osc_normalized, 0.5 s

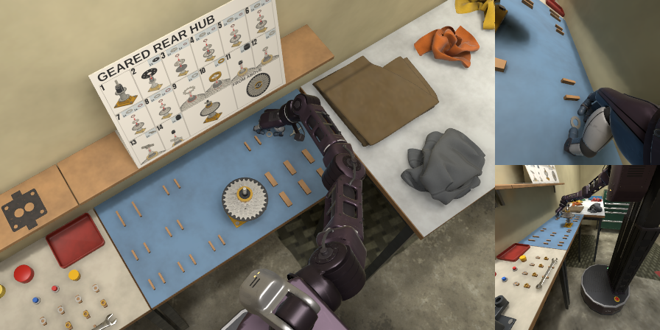R 526 -420 797, 0 0 -100, 77 64 0, 14, tips 14 21 90, 15 58 91, 5 37 62, -8 34 56, -18 33 50. Base. Camera 16 119 2256, 30 -26 -92, -67 -74 -1

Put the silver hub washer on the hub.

[-0.001, 0.000, -0.002, 0.000, 0.000, 0.000, 0.83, 0.000, 0.032, -0.002, 0.001, -0.039, 0.000, 0.000, 0.000, 0.000, 0.000, 0.000, 0.000, 0.000, 0.000, 0.000, 0.000, 0.000, 0.000]
